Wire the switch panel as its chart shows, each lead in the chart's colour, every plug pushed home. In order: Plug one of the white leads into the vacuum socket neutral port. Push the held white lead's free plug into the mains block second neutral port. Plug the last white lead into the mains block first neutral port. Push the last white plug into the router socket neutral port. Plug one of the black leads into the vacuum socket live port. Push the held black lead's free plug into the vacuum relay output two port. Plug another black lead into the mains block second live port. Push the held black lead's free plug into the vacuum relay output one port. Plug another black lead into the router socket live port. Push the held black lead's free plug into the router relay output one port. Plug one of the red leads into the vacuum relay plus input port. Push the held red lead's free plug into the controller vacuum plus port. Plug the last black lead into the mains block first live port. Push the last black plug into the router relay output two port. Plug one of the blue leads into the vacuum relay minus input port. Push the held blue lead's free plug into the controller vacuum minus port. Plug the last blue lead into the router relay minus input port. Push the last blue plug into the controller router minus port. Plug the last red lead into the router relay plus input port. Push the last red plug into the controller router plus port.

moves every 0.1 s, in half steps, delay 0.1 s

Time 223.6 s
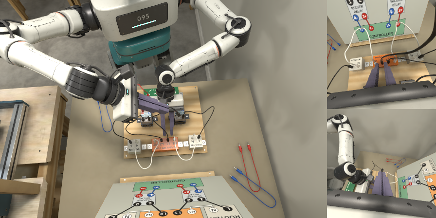C565 R501650319571571505507500400002e388609354 L502709320504584446400500493019e566639392

R507536539 L512422566
R506536540 L513420570500500500540
R506536540 L515422575501500502540
R504536539500502500500 L517426575501500502540
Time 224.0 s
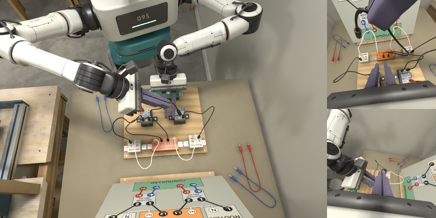C565 R502657327571571505507500400002e386609354 L505694333504583445400500493019e572632397

R506534537 L520434572502500499540
R505532536 L523446570502500499540
R504526529 L522462555
R503520521 L517476538
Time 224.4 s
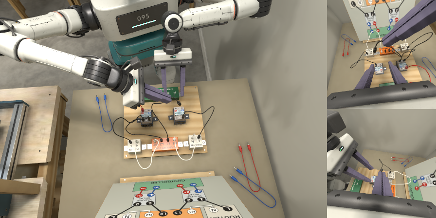C565 R503664335571571504506500400002e385608356 L509679349503583445400500494059e579624406

R501510510 L507490518
R500504503 L502498506
hold
L500500500
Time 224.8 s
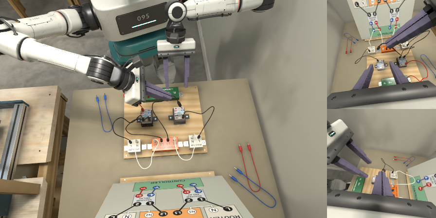C565 R503667338571571504506500400002e385608356 L511676354503584445400500493060e581622410

hold
hold
hold
hold
